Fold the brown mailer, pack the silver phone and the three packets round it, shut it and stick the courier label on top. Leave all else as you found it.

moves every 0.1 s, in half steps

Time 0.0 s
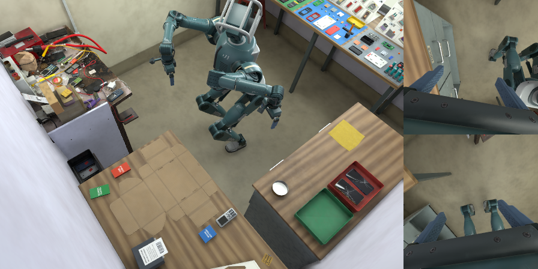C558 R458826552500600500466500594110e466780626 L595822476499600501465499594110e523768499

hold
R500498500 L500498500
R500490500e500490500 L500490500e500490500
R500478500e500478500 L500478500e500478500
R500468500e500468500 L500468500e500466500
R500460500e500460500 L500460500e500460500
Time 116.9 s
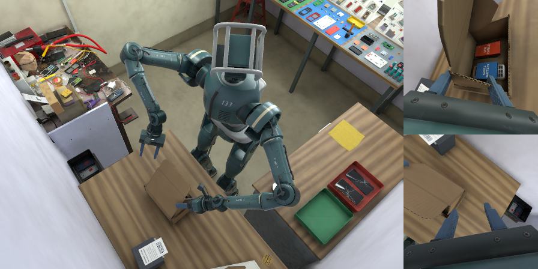C558 R442809412474587458404474506055e428726495 L481840367420556520558564550070e586766350

R532494456523468501500
R532496458523468501505
R534494458521468504500
R537496451521468504503
R545502443521468504500e535510425
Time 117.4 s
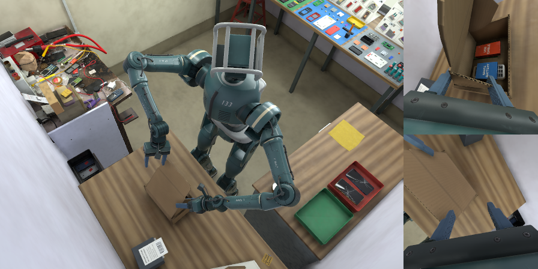C558 R451807400482594471408474472068e434726479 L481840367420556520558564550070e586766350

R552506438521468502504e542516419
R556506435521468502500e546522419
R554506437521468504503
R554506437521466504500
R548514457515474503500
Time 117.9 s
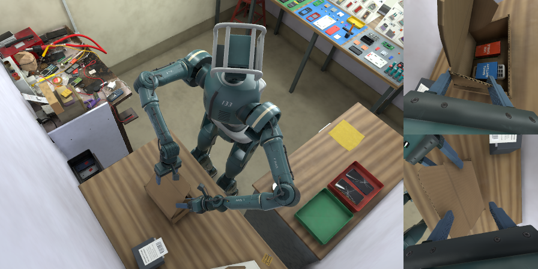C558 R466809382487598486422481441075e447733457 L481840367420556520558564550070e586766350

R537528492506488501500
R528540517
R523546522e501506496
R513554514
R503558505503500497500
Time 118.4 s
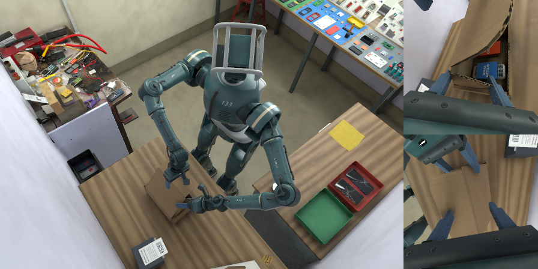C558 R474819384488599489425483436075e450737453 L481841367420556520557565550070e586767350

R491560498505500495497
R481558490503502497500
R478550484502502498500
R480538484502500498488
R485526489500500500475
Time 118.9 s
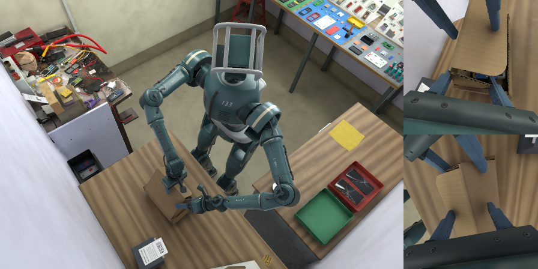C558 R472832382493600494424490435068e450748450 L480841366420557519557564551070e585766350

R488518492497502503500e503504497
R491512496495502505500
R496510499498500502497
hold
R496508501
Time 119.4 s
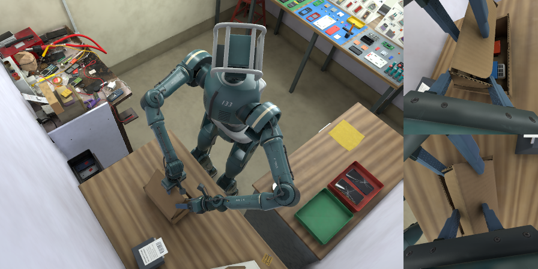C558 R471834381491599493425489435047e451748449 L480841366420556519557565550070e586767350

hold
L501498504500504498524
hold
L503500503
hold
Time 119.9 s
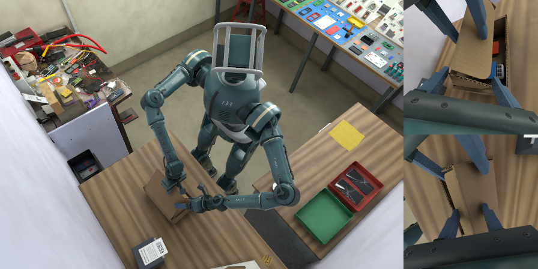C558 R471834381491599492425488435047e451749449 L481840367420557520558565549094e585766350

L500502498502500500500
hold
hold
hold
L509492496
L526478488
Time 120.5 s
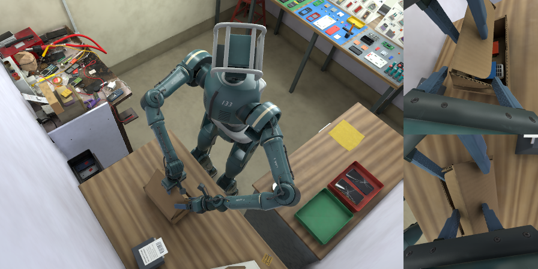C558 R471834381491599492425488435047e451749449 L482840367420557520558564550094e586765350

L539468483500498500500
L541466483
R496512501495500505500 L532472469495498503486
R497524503487500517500 L517486445488498509500
R495532505481500525500e502496500 L505494425480500512475
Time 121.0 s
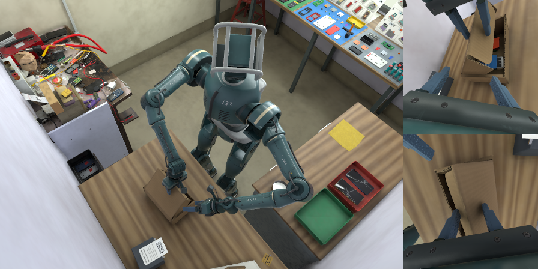C558 R471836381486598488426481436047e451747449 L490832359418555516555568548082e598761353

R499532506479500525500e502506498 L503498420479500515500
R502532510479500525500e500516498 L495504419479498515481
R506534509479500525500e505526493 L485516419480498512500
R506534509479500525500e506536491 L469528421480500512488
R504534507479500525500e508540490 L457540421481498514500
